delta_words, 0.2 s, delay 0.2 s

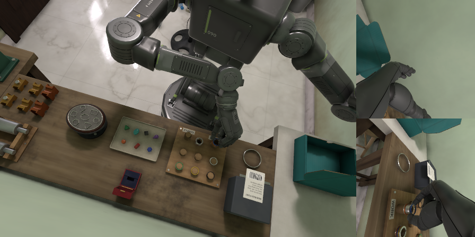R 194 624 182, -35 87 -35, 67 -3 -74, 12, tips 15 28 125, 15 66 126, 6 44 69, -10 41 61, -21 40 55. L 424 307 141, -86 -10 -50, -43 -38 82, 96, tips 15 12 123, 21 -106 124, 4 -106 125, -13 -107 122, -28 -104 102. Camera 685, 9 92 38, 100 -9 0

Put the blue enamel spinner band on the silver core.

R down 6 close 12t500504499i500496499m500500500r500500500l500500500 L right 0
